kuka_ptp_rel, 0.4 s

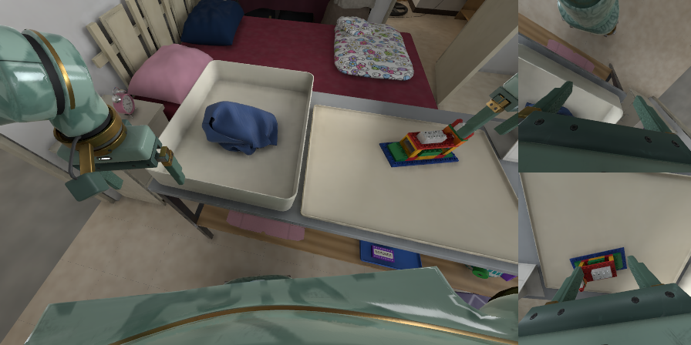R joints -4 96 18 101 133 -113 48, 415 -520 208, -1 -1 -100, -2 100 -1, 80. L joints 95 53 -76 138 137 -123 127, 357 193 195, 0 0 -100, 0 100 0, 110. Torso joints 254. Base. Camera 169 -6 512, 51 -4 -86, -8 -100 0

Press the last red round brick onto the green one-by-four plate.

R: PTP_REL {A1 0.46, A2 -0.38, A3 -0.09, A4 0.44, A5 0.05, A6 -0.58, A7 0.63}
